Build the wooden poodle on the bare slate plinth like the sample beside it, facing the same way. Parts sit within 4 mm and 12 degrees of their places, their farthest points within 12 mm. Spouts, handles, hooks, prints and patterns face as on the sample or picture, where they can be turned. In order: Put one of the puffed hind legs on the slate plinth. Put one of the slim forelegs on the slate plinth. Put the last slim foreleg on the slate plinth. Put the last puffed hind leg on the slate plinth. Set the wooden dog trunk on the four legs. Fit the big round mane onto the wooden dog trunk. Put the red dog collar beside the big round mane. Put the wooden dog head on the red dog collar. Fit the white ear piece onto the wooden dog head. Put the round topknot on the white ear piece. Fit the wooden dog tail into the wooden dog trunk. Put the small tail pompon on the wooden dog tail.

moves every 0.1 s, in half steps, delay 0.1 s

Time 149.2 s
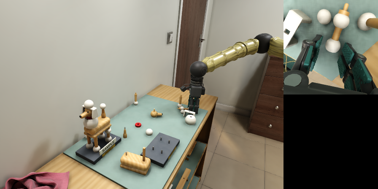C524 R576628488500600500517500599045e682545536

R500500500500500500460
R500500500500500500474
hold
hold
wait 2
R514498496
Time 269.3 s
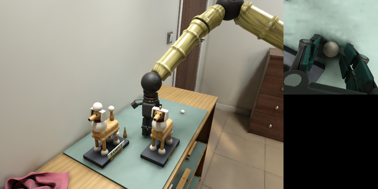C524 R510628434499600500530500595052e595497477

R500508500
hold
hold
R501498498500500500460
R501500498500500500460
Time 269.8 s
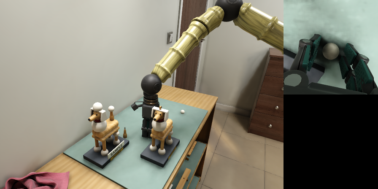C524 R510629434499600500530500595047e595498477

R500500500500500500460
R500500500500500500469
hold
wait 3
R501482498
R500462500
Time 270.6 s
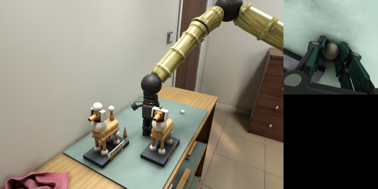C524 R511628434499600500530500595030e596497477

R500438500
R503424499
R501418498
R501414498e528460499
R501412496
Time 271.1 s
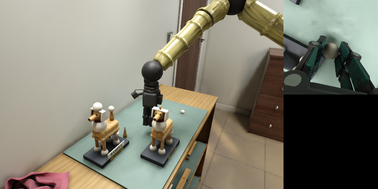C524 R511610434499600500530500595030e603488479

R503412492
R504414480
R509416467
R515420450
R522426436
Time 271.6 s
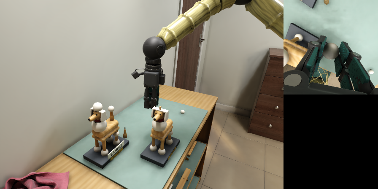C524 R512586429499600500530500595030e610477477

R526436422
R529444415e511460455
R529448415e510460451
R528452417
R524470428
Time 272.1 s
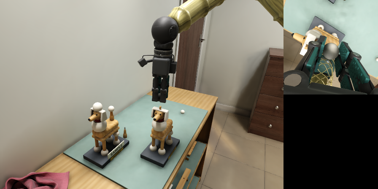C524 R519570407499600500530500595030e614466465

R518492447
R508514469
R505528485
R501522496
hold
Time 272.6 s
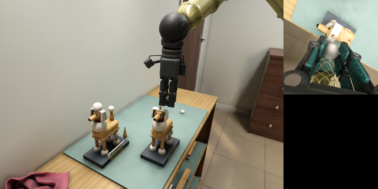C524 R523571397500600500530500595030e612466461

hold
R503498499
R500500500
R489500502
R479500506
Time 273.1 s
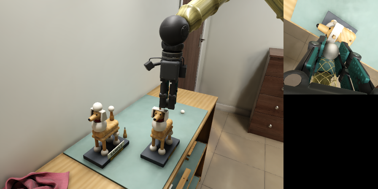C524 R523571397499600500530500595030e611466461

R475502506
R475502506
R484500503
hold
hold
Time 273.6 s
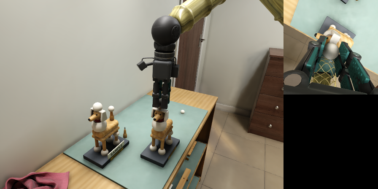C524 R517572398500600500530500595030e609468461

hold
R500504500
R500508500
R500510500
R500508500
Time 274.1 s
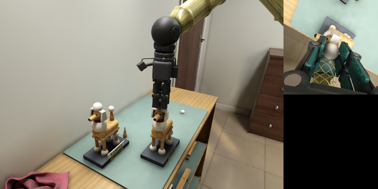C524 R517573399499600500530500595030e608469461

R501508498
R503510499
hold
R500512500
hold
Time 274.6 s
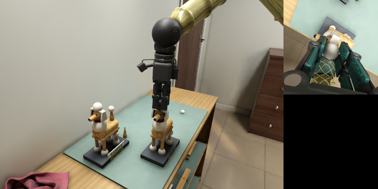C524 R517573399499600500530500595030e608469461

hold
R500510500501484498500
R500510500501468498500
R500508500500464500500
R503502499500466500500
R503502499500478500500
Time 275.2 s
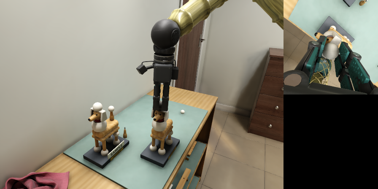C524 R517574399499600501509500600030e607472464

hold
R501502498498498499500
hold
hold
R501508498
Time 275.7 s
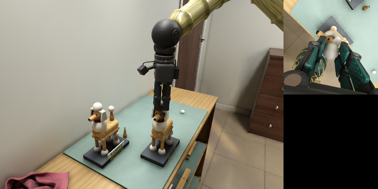C524 R517574399499600500502500600030e607473465

R501516498
R500522500
R500522500
R501518498
hold
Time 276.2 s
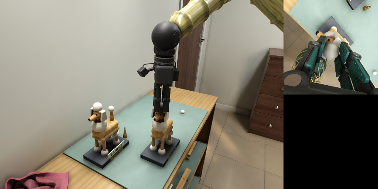C524 R517576399499600500502500600030e606473465

R500518500501500498500
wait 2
R500510500
R501502498501500498517
R501500498
hold
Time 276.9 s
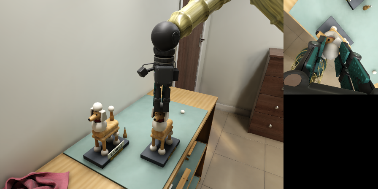C524 R517576399500600500502500600046e606473465

hold
hold
R500500500
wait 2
R504484499e509488497
R508466501499500502500
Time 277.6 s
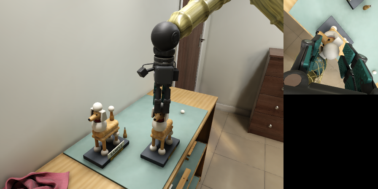C524 R517575399500600500502500600047e607473465

R508448507501498504500
R503440516501498509500
R488454530501498515500
R470476545499496523500
R454506556499492529500
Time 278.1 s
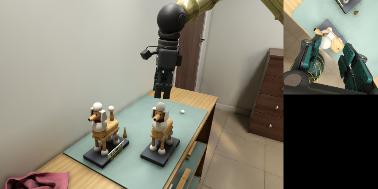C524 R515563405488599500500500600047e615468470

R444528566500492532482
R440540566499492534500
R438544564499492535500
R444548559498494531500
R452556554497494527500e496518520
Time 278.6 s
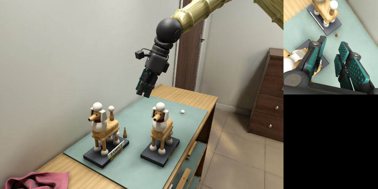C524 R499573422459591497493500600029e617473481

R466566539499496523500e489516507
R477570526499498516500e482516498
R487570515499498510500
R494570506
R497572501
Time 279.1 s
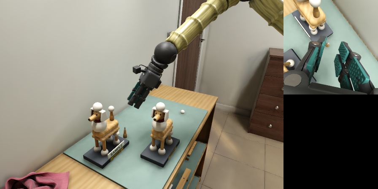C524 R493592429448585494490500599029e612478481

R498566499
R502566501
R503564499
R503554499
R500538500
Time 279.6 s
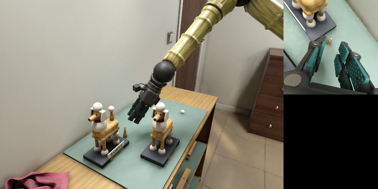C524 R493609429448585494490500599029e604483476

R502520501
hold
hold
hold
R494510498
